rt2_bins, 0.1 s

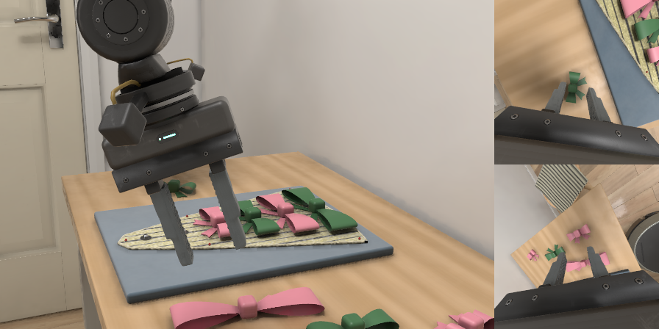R 426 -363 893, 30 -13 -94, -94 12 -32, 40. L 422 142 828, 29 -4 -96, -38 -92 -7, 40. Camera 369 -842 1114, 18 94 -29, 98 -18 1

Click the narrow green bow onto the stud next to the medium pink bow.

0 128 128 128 128 128 128 163 128 129 125 124 129 131 163
